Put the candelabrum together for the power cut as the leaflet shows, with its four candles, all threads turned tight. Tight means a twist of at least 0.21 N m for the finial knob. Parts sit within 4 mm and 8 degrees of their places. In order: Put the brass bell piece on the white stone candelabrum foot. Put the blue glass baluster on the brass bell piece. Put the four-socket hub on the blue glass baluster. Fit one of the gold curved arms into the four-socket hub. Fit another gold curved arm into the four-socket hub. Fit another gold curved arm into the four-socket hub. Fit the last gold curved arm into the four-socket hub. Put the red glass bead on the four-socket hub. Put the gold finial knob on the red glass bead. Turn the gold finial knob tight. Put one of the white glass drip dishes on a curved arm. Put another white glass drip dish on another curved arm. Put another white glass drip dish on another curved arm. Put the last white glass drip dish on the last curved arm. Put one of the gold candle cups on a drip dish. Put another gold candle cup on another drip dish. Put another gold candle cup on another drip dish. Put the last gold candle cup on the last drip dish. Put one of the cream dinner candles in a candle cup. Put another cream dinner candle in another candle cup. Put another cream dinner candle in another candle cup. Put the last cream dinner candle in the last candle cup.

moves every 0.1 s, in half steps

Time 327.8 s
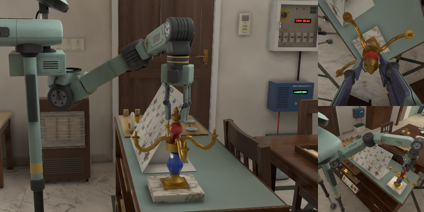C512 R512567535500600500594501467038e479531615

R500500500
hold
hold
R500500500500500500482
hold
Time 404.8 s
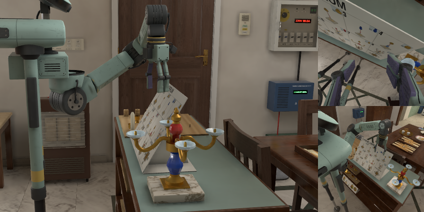C512 R496557601501600502558501418071e475534675

R486514622e416514597
R483516620e400508591
R481518621501500502500e385502583
R480518619e386506571
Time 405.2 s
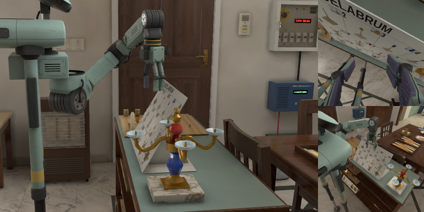C512 R493561627501600501558500418071e453536696

R477520618e384510559
R475522617e374506548
R472522616501498502500e373502535
R469520615e379508526
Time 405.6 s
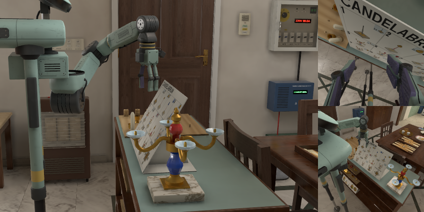C512 R487565650501600501558501419071e427538707

R467522614500500500500e384510514
R464526613e386506504
R465528611e395502495
R467532610501500502500e412510494
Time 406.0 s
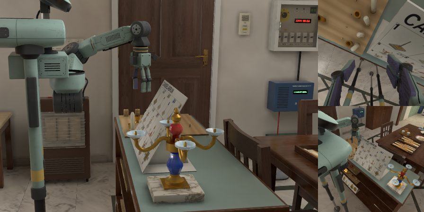C512 R479571678500600500558500419071e402540708

R472538612e424512490
R480542610e442512490
R484546613e460524500
R491548609e472524502
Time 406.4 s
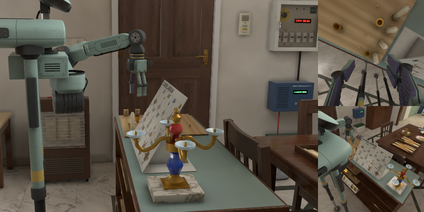C512 R475580700500600500558500418071e389545707

R495552609e480506496
R496554611
R495554609502500499500
R500558605
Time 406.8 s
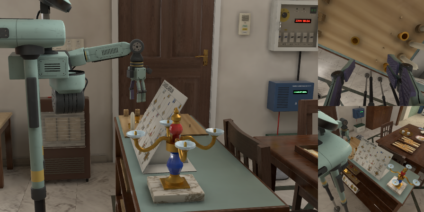C512 R473591723500600500558500418071e386549708

R503558597
R503548570
R502538546
R503520521
